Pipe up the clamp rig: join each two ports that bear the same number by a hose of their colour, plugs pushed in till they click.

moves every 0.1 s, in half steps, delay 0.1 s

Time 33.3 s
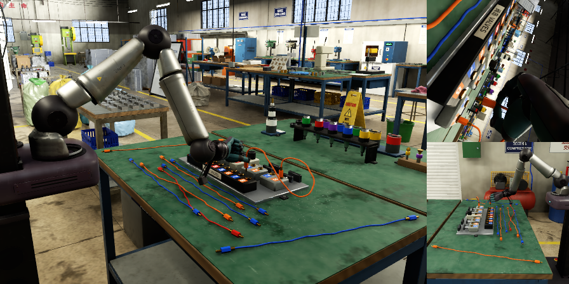C516 R530598539592531524474500597000t517535606i519551608m507545562r490543556l478542551e455501518

R513512503t503518490i504483488m500501499r500501498
Rt502514493i503486491l500501499
Rt502513493i503487492
Rm500499500r500500501l501500500
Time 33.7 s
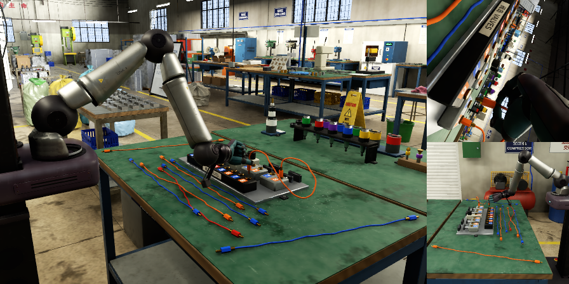C516 R532600540592531524474500597000t517534607i519551608m507546561r490544554l477543550e456502519

hold
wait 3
R497508500
R494514499
R494520499
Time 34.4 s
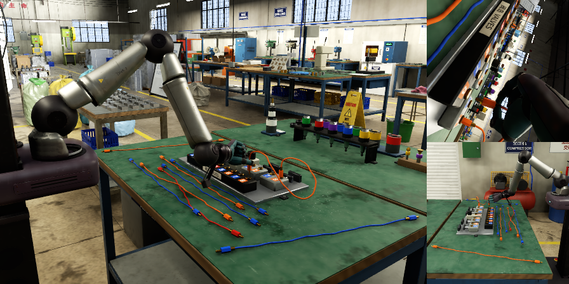C516 R532600540592531524474500597000t517534607i519551608m507545562r490544556l478542550e457503519

R496518498
R497514500
R499512498
R497510497
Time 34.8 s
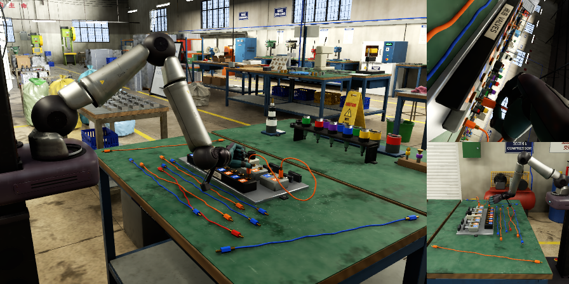C516 R531603540592531524474500597000t517534607i519551608m507545562r490544556l478542550e458505519

R499506493
R498506491500500503500
R498506488t502515492i503486490m500500501l500500501
R498508488498500504500t503517490i504484488
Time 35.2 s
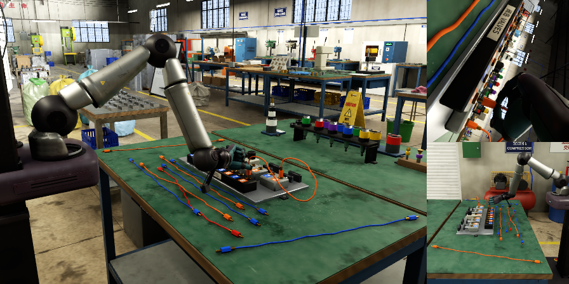C516 R531604539592532525474500597000t517534607i519552608m507545562r490544556l478542550e459506519

R500508487498500504500t503520488i504481486
R498508488498500504500t504522486i505480484
Rt504524484i506478481
Rt504526482i506476479
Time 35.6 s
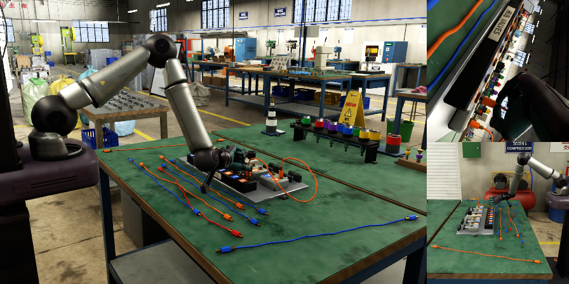C516 R531605538591533525474500597000t517535607i519552608m507545562r490544556l478542551e459506518

hold
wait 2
R498508494t504527481i507475478
R498512494i507475477
R499516493t504527480
